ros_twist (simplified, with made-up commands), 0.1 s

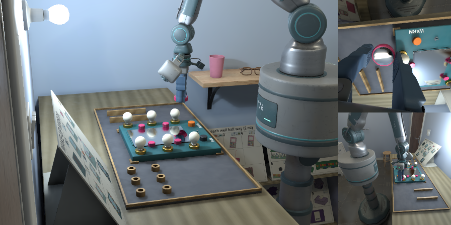R 411 -205 115, 2 2 -100, 40 92 2, 51. Base. Camera 949 1399 663, -28 -90 -34, -96 29 1

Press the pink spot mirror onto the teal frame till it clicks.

twist: {linear: {x: -0.040, y: 0.208, z: 0.017}, angular: {x: -0.04, y: 0.01, z: 1.17}}
gripper: {position: 0.044}
cmd_vel: {linear: {x: 0.000, y: 0.000}, angular: {z: 0.00}}
